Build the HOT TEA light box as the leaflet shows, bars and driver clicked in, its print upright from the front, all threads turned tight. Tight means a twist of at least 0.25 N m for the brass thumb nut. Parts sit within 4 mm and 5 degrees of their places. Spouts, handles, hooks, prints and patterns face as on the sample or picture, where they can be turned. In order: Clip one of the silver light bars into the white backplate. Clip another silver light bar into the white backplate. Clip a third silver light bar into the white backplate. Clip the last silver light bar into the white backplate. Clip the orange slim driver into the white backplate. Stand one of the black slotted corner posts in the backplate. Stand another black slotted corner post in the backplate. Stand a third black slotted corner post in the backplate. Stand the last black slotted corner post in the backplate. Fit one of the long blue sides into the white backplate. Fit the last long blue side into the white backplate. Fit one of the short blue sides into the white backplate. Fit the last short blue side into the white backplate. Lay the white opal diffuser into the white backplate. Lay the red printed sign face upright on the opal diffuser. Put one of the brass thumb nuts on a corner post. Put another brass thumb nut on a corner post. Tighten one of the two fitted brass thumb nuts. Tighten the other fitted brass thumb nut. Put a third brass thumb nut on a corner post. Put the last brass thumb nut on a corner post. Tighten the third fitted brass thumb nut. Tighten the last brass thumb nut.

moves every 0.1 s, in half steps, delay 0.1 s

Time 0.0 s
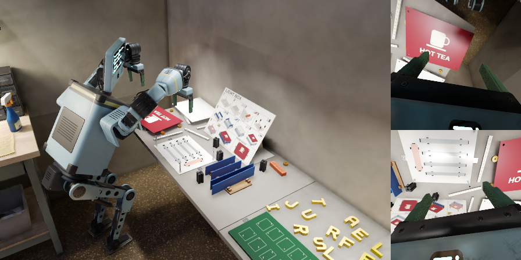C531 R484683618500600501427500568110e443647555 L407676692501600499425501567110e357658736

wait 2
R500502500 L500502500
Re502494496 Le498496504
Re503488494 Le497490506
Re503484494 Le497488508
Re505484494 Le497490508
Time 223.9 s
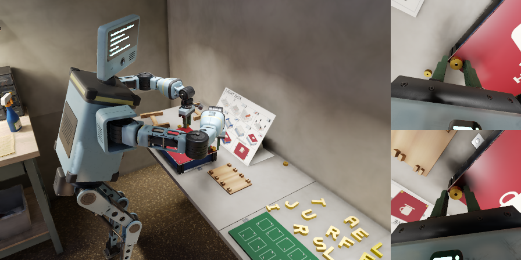C531 R526725581500600500400500495034e503668506 L488724642500600499461499408034e423669681

R500500500500388500500 L500500500502388500500
R502500500500388500500e500496500 L500500500500388500500
R502498500500390500500 L500500500500390500500
R500498500500390500500 L500500500500390500500
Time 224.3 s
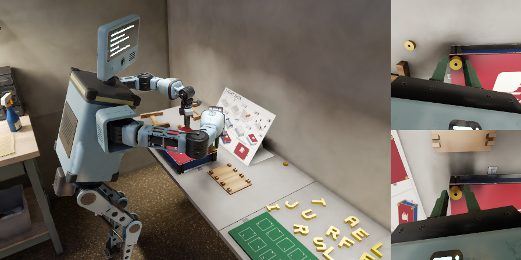C531 R526725581499600500435500424034e503667507 L488724642500600500541500409034e423670681

R500502500500388500500e500496500 L500500500500388500500
R500502500500390500500 L500500500500390500500
R500500500502388500500 L500500500500388500500
R500500500502398500482 L500502500500398500481
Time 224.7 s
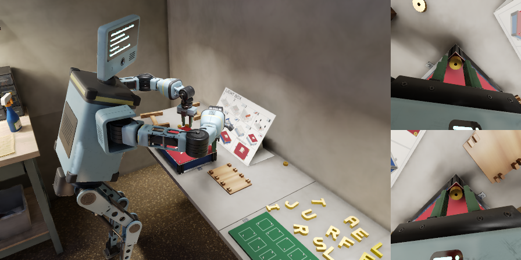C531 R526725581500600500511500401034e504667507 L488724642500600500594500467034e423670681

L500500500
R500500500500502500500 L500500500500504500500
R500500500500556500500e502494504 L500500500500556500500
R500500500500594500500 L500500500500592500500
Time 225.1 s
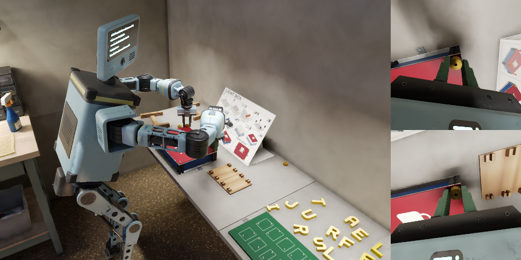C531 R526725581500600500550500413025e503667507 L488724642500600500600500507025e423671681

R500500500500608500500 L500500500500608500500
R500500500500610500500 L500500500500612500500
R500500500500610500500e502498504 L500500500500610500500
R500500502500612500500 L500500500500612500500
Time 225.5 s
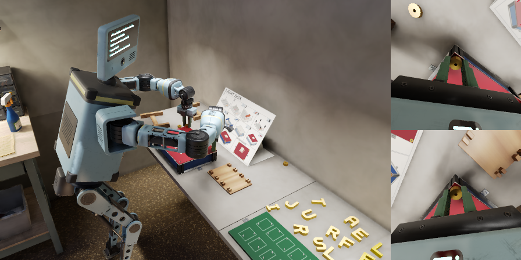C531 R526725581500600501478500402025e503667506 L488724642500600500578500438025e423670681

R500500502500612500500 L500500500500612500500
R500500502500612500500 L500500500500612500500
R500500502500610500500e500498500 L498500500500610500500
R500500502500610500500 L498500500500610500500
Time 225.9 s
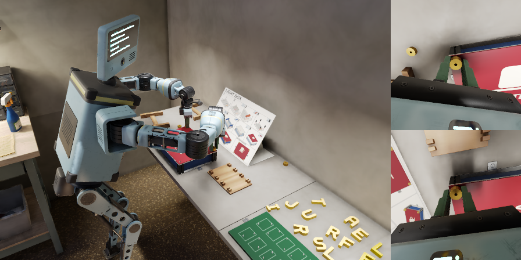C531 R526725581500600500414500450025e503668506 L488724641500600500508500400025e423670681

R500500502500612500500 L498500502500612500500
R502500502500612500500e500500500 L500500502500612500500
R502500502500612500500 L500500502500612500500
R502500502500612500500 L500500502500612500500
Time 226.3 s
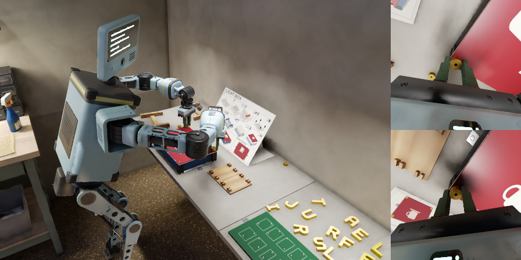C531 R526725581500600500404500528025e503668507 L488724641500600500433500426025e423669681

R502500502500610500500e500500500 L500500502500610500500
R502500502500612500500 L500500502500610500500
R502500502500612500500 L500500502500610500500
R502500502500610500500 L500500502500610500500
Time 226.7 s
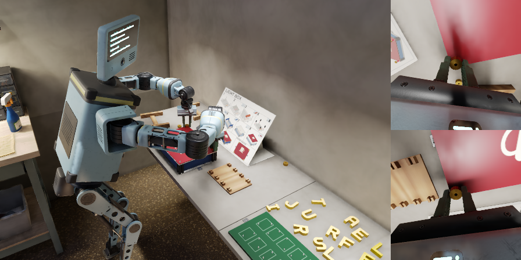C531 R526725581500600500456500590025e503668507 L488724641500600500400500499025e423668681

R502500500500610500500e500498500 L500500502500610500500
R502500500500612500500 L502500502500612500500
R502500500500612500500 L502500502500612500500
R502500500500604500500 L502500502500604500500
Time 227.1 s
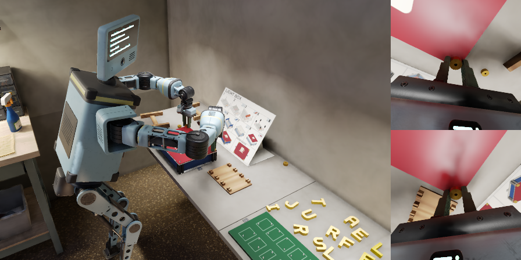C531 R526725581500600500535500594025e503668507 L488724641500600499431501572025e423668681

R502500500500566500500e500496500 L502500502500566500500
R502500500500524500500 L502500502500524500500
hold
hold
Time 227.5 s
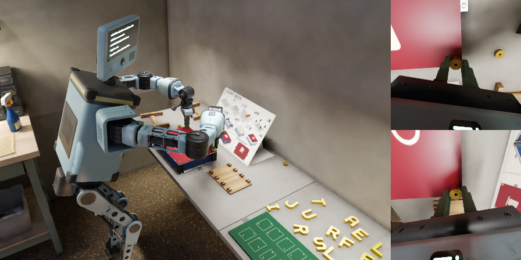C531 R526725581500600500575500566025e503668507 L488724641500600499474501596025e423667681

R502500500500488500510 L502500502500488500510
R502500500500472500500 L502500502500470500509
R502500500500438500500 L500500500500438500500
R500500500500406500500 L500500498500408500500
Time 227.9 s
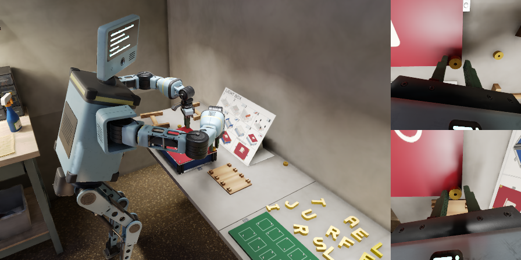C531 R526725581500600500569500572035e503668507 L488724642500600499464501593034e423667682

R498500500500392500500 L500500498500392500500
R498500500500388500500e500494498 L500500500500388500500
R500500500500388500500 L500500500500388500500e500496500
R500500500500388500500 L500500500500388500500
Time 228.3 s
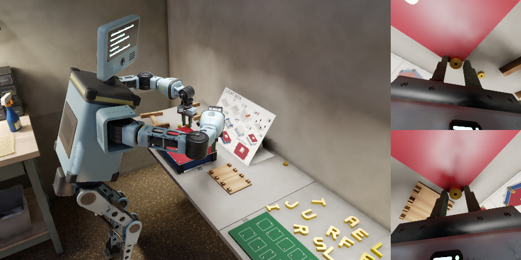C531 R526725581500600500502500600035e503669507 L488724642500600500411500545034e423668681

R500500500500390500500 L500498500500390500500
R500502500500390500500 L500502500500390500500
R500500500500390500500e500494498 L500500500500390500500
R500500500500390500500 L500500500500390500500
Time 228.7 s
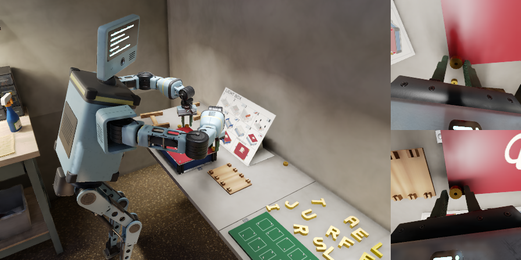C531 R526725581500600501428500569035e503668507 L488724642500600500406500465034e423668681

R500498500500390500500 L500500500500388500500
R500500500500390500500 L500500500500390500500
R500500500500388500500e500496500 L500500500500390500500
R500500500500390500500 L500500500500390500500
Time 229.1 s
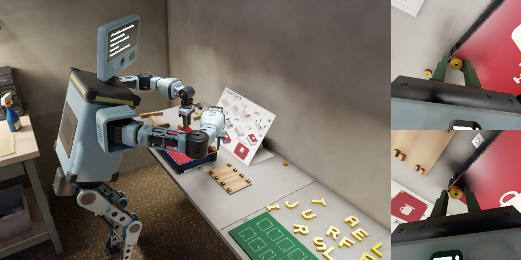C531 R526725581500600501400500495035e503668507 L488724642500600500461500408034e423669681

R500500500500390500500 L500500500500388500500
R500500500500390500500e500496500 L500500500500388500500
R500500500500388500500 L500500500500388500500
R500500500500390498500 L500500500500390500500
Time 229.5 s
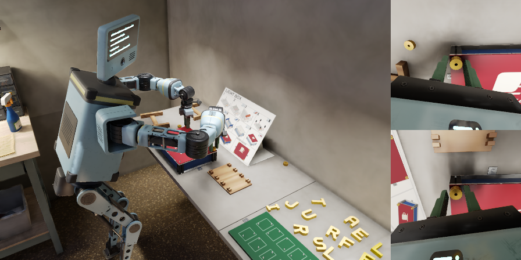C531 R526725581499600500435500424035e503667507 L488724642500600499542499409034e423670681

R500502500500388500500 L500500500500388500500
R500500500500388500500e500494498 L500500500500388500500
R500500500500388500500 L500500500500388500500e502498500
R500498500500400500481 L500500500500398500482
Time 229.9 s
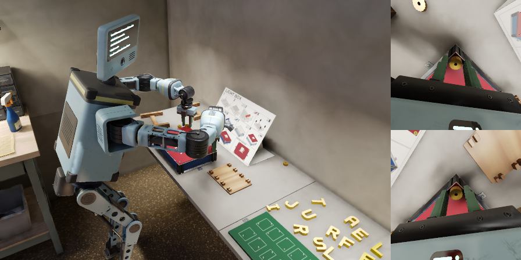C531 R526725581500600500512500401035e503667507 L488724642501600499595499468034e423671681

L500498500500446500500
R500500500500502500500 L498500500500504502500
R500500500500556500500 L500500500500558500500
R500500500500594500500 L500500500500594500500
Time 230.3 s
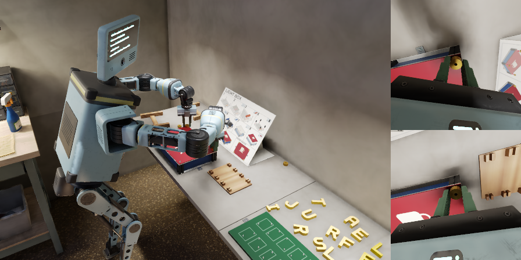C531 R526725581500600500550500413025e504667507 L488724642500600500600500508025e423671681

R500500500500610500500e500498500 L500500500500608500500
R500502500500610500500 L500500500500610500500
R500502500500612500500 L500502500502612500500
R500502500500612500500e500500500 L500502500500612500500
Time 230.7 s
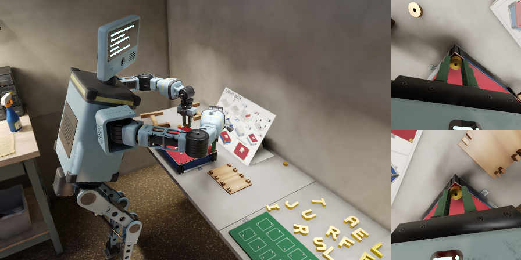C531 R526725581500600500478500402025e503667507 L488724642500600500579499439025e423670681

R500502500500610500500 L500502500500610500500
R500500502500612500500 L500500500500612500500
R500500502500612500500 L498502500500612500500
R500502502500612500500e500498500 L498502500500612500500
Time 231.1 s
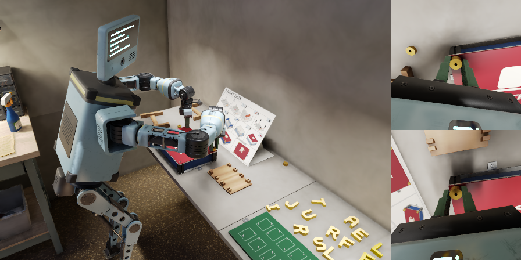C531 R526725581500600500414500449025e503667507 L488724641500600500509499400025e423669681

R500502502500610500500 L500502502500612500500
R502502500500610500500 L500502502500610500500
R502502500500610500500 L500502502500610500500
R502500500500610500500e500500500 L500502502500610500500
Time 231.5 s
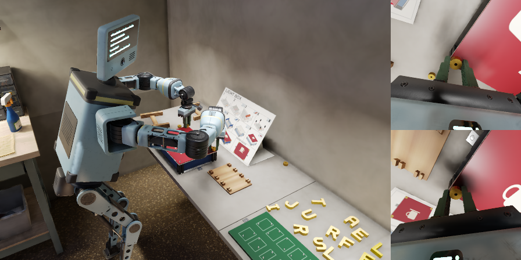C531 R526725581500600501404500528025e503668506 L488724641500600499433500426025e423668681

R502502500500612500500 L500502502500612500500
R502502500500612500500 L500502502500612500500
R502500500500612500500e500502500 L500502502500610500500
R502500500500612500500 L500502502500610500500
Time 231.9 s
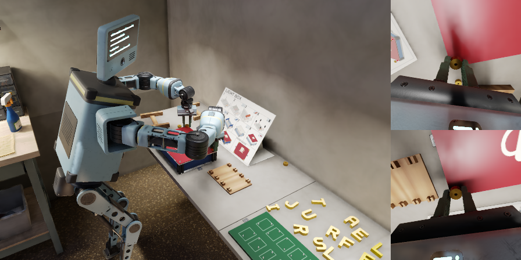C531 R526725581500600501455500589025e503669506 L488724641500600499400500498025e423668681

R502500500500612500500e502498504 L500502502500612500500
R502500500500612500500 L500502502500612500500
R502502500500610500500 L502502502500610500500
R502502500500604500500e500500502 L502502502500604500500
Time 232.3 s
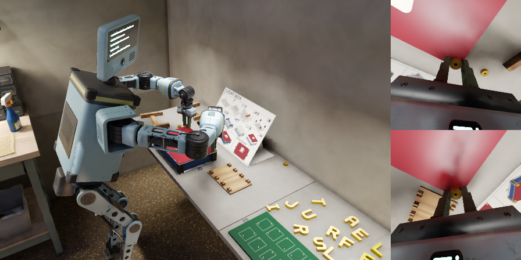C531 R526725581501600500535500594025e503669507 L488724641500600500430500572025e423667681

R502500500500566500500 L502502502500566500500
hold
R502500500500504500500
hold
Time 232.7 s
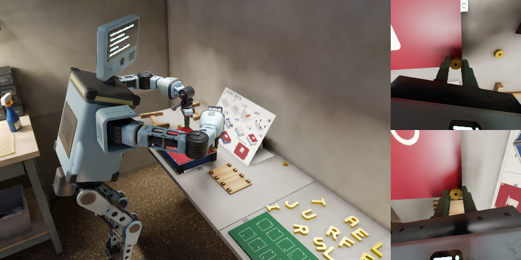C531 R526725581501600500575500566025e503669507 L488724641500600500473500596025e423667681

hold
R502500500500488500510 L502502502500488500510
R502500500500472500509 L502502502500472500500
R502500500500438500500 L502502502500438500500
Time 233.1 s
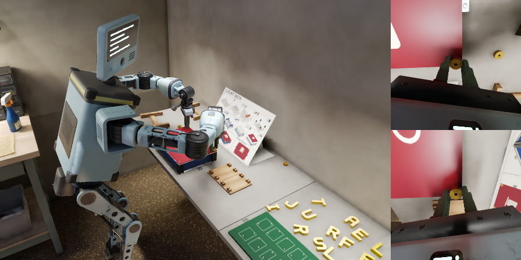C531 R526725581501600500571499570033e503669507 L488724641500600500468500595025e423667681

R500502500500406500500 L502502502500406500500
R500502502500390500500e500496498 L502502502500388500500
R500500502500390500500 L500498498500388498500
R500498500500388500500 L500498498500388498500
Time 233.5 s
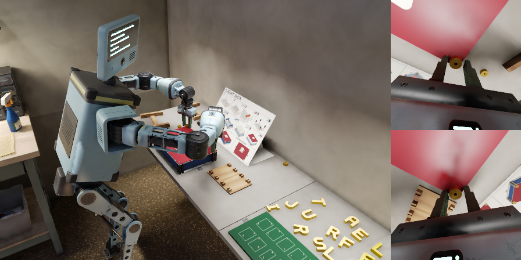C531 R526725581501600501512499599034e503669507 L488724642500600500415500553035e423668681

R498500500498390500500 L500500500500390500500
R500502500498388500500e500494500 L500502500500388500500
R500500500500388500500 L500500500500388500500
R500500500500388500500 L500498500500388500500
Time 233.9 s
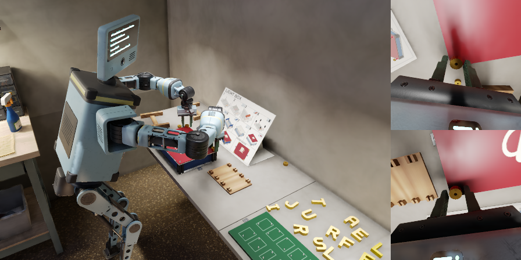C531 R526725581501600500435500576034e503668507 L488724642500600500403500475035e423668681

R498500500500390500500 L500500500500390500500e500498502
R500500500500388500500e502494502 L500500498500388500500
R500500500500390500500 L500500500500390500500
R500498500500390500500 L500498500500390498500
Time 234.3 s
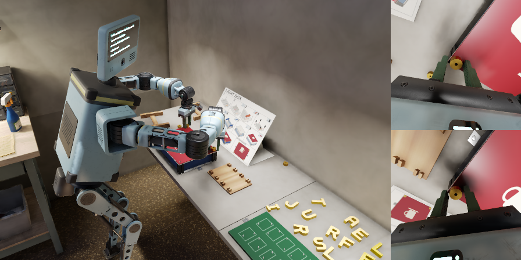C531 R526725581500600501400500505034e503668506 L488724641500600500452500412035e423668681

R500502500498388500500 L500502500500390500500
R500500500500388500500e500494500 L500502500500390500500
R500500500500390500500 L500500500500390500500
R500500500500390500500 L500500500500390500500
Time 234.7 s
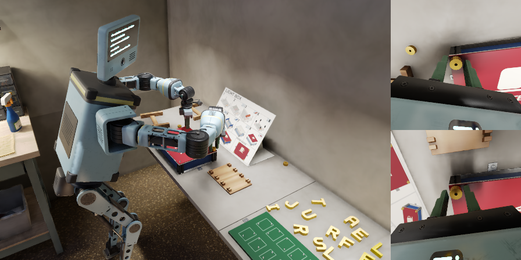C531 R526725581500600500428500431034e503667507 L488724642500600500531500405035e423669681

R500502500500390500500 L500500500500390500500
R500500500500390500500e500496500 L500500500500388500500
R500500500500388500500 L500500500500388500500
R500500500500388500500 L500500500500390500500
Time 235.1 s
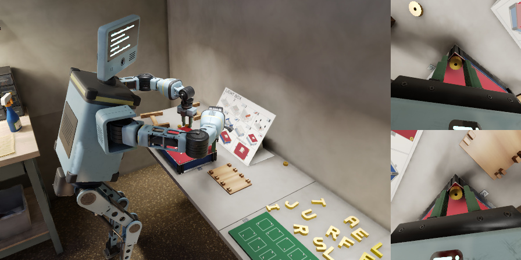C531 R526725581500600500501500400034e503667507 L488724642500600500591500458035e423670681

R500500500500398500482e500496500 L500500500500398500481
hold
R500500500500504500500 L500500500500504500500
R500500500500558500500 L500500500500558500500
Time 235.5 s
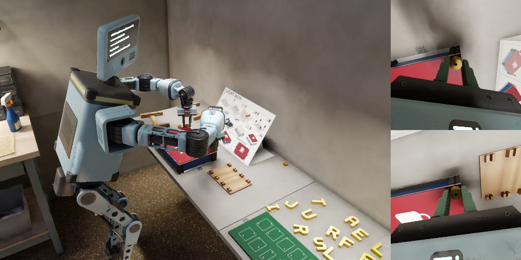C531 R526725581500600500553500415025e503666507 L488724642500600500599500511025e423671681

R500500500500594500500 L500500500500594500500
R500500500500608500500e500500498 L500500500500608500500
R500500500500610500500 L500500500500610500500
R500500500500612500500 L500500500500612500500
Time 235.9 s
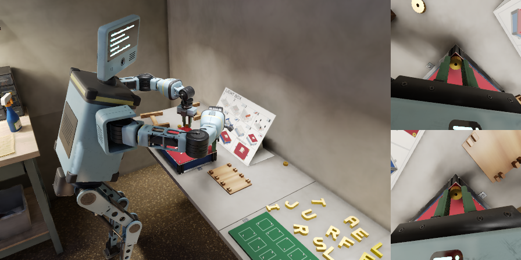C531 R526725581500600500488500401025e503667507 L488724642500600500584500446025e423670681

R500500500500610500500 L500500500500610500500
R500500500500610500500e500498500 L500500500500610500500
R500500502500610500500 L500500500500610500500
R500500502500612500500 L500500500500612500500
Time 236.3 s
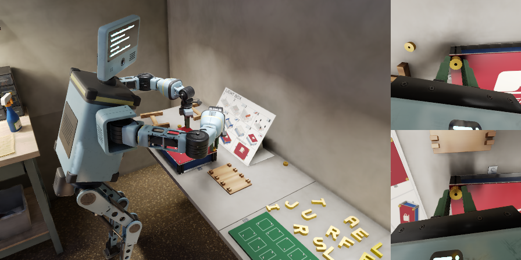C531 R526725581500600500420500441025e503668507 L488724641500600500519500402025e423670681

R500500502500612500500e500500500 L498500500500612500500
R500500502500610500500 L498500502500612500500
R500500502500612500500 L500500502500612500500
R502500500500612500500e500500502 L500500502500610500500
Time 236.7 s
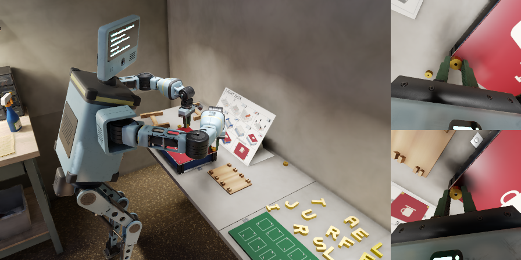C531 R526725581500600501402500519025e503668506 L488724641500600500440500420025e423669681

R502500500500610500500 L500500502500610500500
R502500500500612500500 L500500502500612500500
R502500500500612500500 L500500502500612500500
R502500500500612500500e502498502 L500500502500610500500
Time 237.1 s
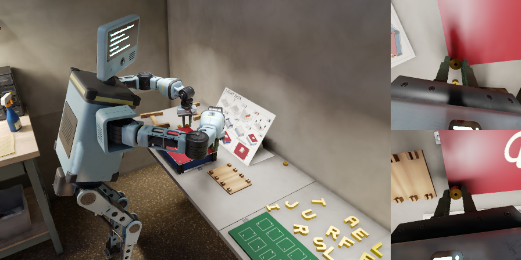C531 R526725581500600500446500584025e503668506 L488724641500600499401500488025e423668681

R502500500500612500500 L500500502500612500500
R502500500500610500500 L500502502500610500500
R502500500500612500500 L500502502500612500500
R502500500500612500500e500498502 L502500502500610500500
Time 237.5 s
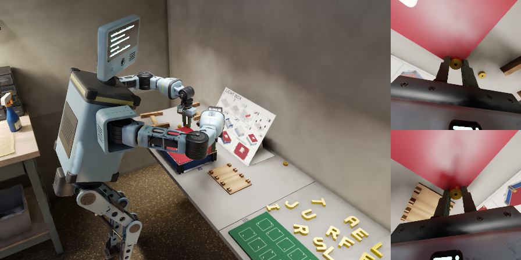C531 R526725581500600500525500597025e503669507 L488724641500600499423500564025e423668682

R502500500500604500500 L502500502500604500500
R502500500500566500500 L502500502500568500500
R502500500500524500500
hold
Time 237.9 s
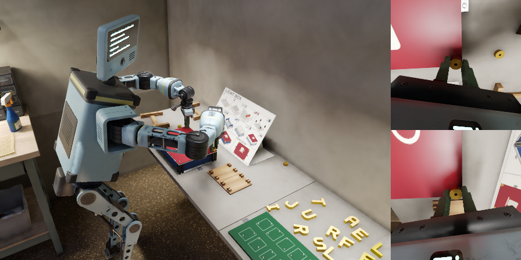C531 R526725581500600500575500566025e503669507 L488724641500600499473501596025e423667681

hold
R502500500500508500500 L502500502500506500500
R502500500500518500500 L502500502500518500500
R502500500500538500500 L502500502500538500500
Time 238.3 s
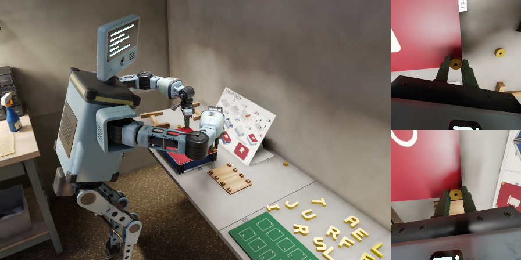C531 R526725581500600500578500562025e503669507 L488724641500600499478501597025e423667681

R502500500500558500500 L502500502500558500500
R502500500500570500500e500498500 L502500502500568500500
R502500500500568500500 L502500500500568500500
R500500500500542500500 L502500500500542500500
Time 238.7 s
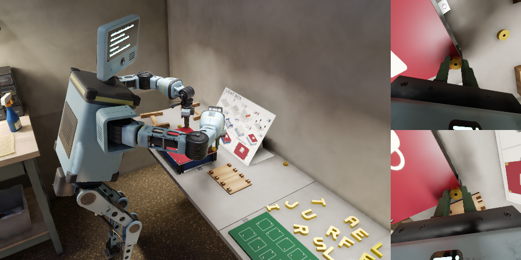C531 R526725581500600500597500525025e503669507 L488724641500600500520500598025e423667681

hold
R500500500500502500500 L502500500500502500500
hold
R500500500500498500510 L502500500500498500510
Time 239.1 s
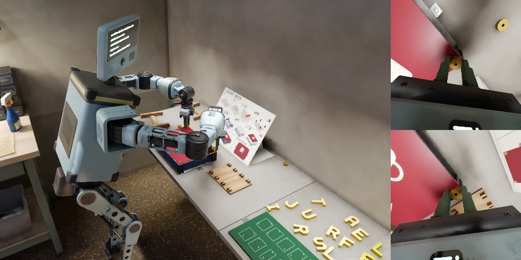C531 R526725581500600500599500512025e503669507 L488724641500600500532500595025e423667681

R500500500500488500500 L502500500500488500509
R500500500500472500500 L502500500500470500500
R500500500500438500500 L500500500500436500500
R500500500500406500500e500494498 L498500500500406500500
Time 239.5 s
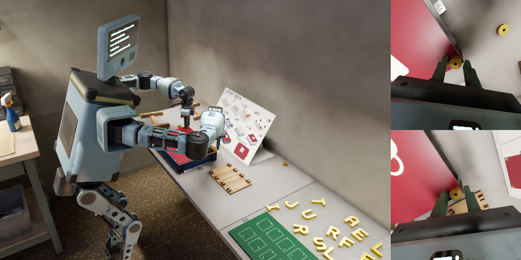C531 R526725581500600500596500527035e503669507 L488724642500600500517500599034e423667681

R500500500500390500500 L498500500500392500500
R500500500500388500500 L500500500500388500500
R500500500500388500500 L502500500500388500500
R502500500500388500500e500494500 L500502500500386500500e500496500
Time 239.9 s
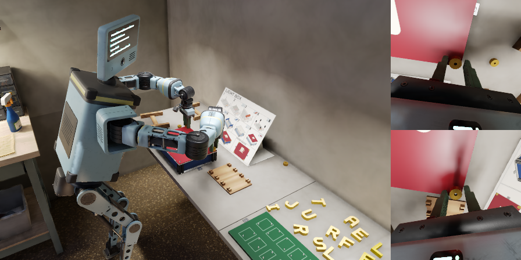C531 R526726581500600500548500588035e503669507 L488724642500600500442500581034e423668682

R502500500500386500500 L500500498500386500500
R500498500500386500500 L500500500500386500500
R498502500500386500500e500496498 L500500500500386500500
R500500500500388500500 L500500500500386500500
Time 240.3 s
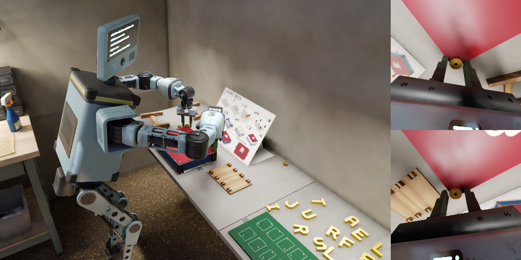C531 R526725581500600501467500594035e503669507 L488724642500600500401500511034e423667681

R500500500500386500500 L500500500500386500500
R500500500500388500500 L500500500500388500500
R500500500500386500500e500494500 L500500500500388500500
R500500500500388500500 L500500500500388500500
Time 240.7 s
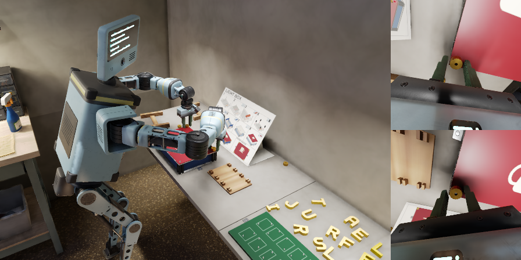C531 R526725581500600501408500539035e503668506 L488724642500600500425500434034e423668681

R500500500500388500500 L500500500500388500500
R500500500500386500500 L500500500500386500500
R500500500500386498500e500494500 L500500500500386500500
R500500500500388498500 L500500500502388500500
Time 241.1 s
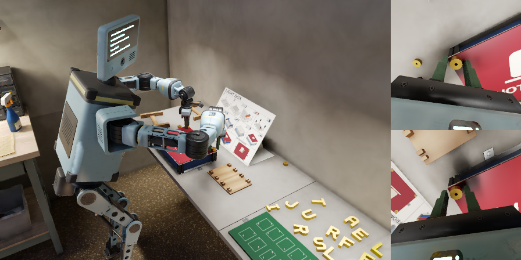C531 R526725581499600501409500458035e503668507 L488724641500600499498499400034e423669681

R500500500500388500500 L500500500502388500500
R500500500500386500500 L500500500500386500500
R500500500500388500500e500496498 L500500500500388500500
R500500500500396500481 L500500500500396500482
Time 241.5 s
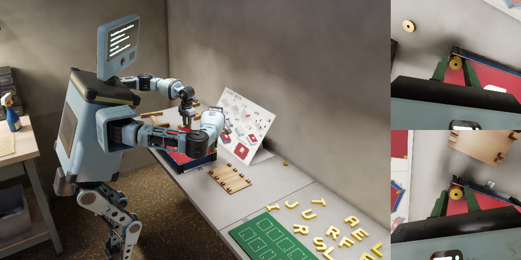C531 R526725581500600500470500405035e503668507 L488724642500600500573500431034e423670681

hold
R500500500500502500500 L500500500500502500500
R500500500500554500500 L500500500500556500500
R500500500500590500500e500498500 L500500500500590500500
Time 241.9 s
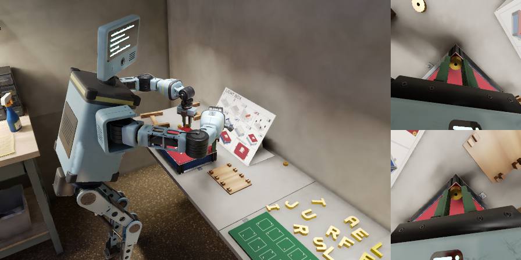C531 R526726581500600500495500400025e503667507 L488724642500600500588500452025e423671681

R500500500500606500500 L500500500500604500500
R500500500500608500500 L500500500500608500500
R500500500500610500500 L500500500500610500500
R500500500500608500500e500498500 L500500500500608500500
